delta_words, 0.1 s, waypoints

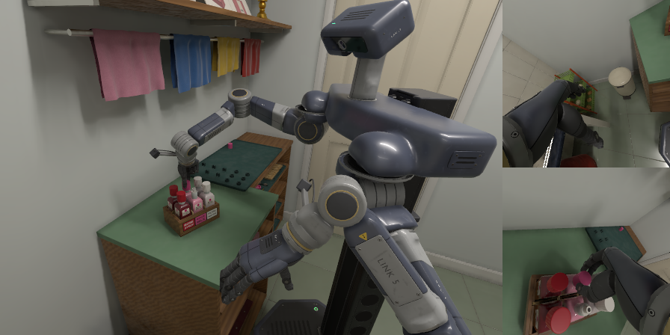R -241 513 867, 0 100 0, -21 0 98, 23, tips 19 28 124, 23 67 125, 5 66 124, -10 43 56, -22 42 51. L 30 414 325, 0 100 0, 100 0 4, 96, tips 15 12 123, 21 -106 124, 4 -106 125, -13 -107 122, -28 -104 102. Base. Camera 678, 2 45 89, 100 -4 0

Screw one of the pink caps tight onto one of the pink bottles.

R near 1 cw 9 close 15t499523492i498487496m500492497r500500500l501499501 L away 1 tipaway 0 B500500500
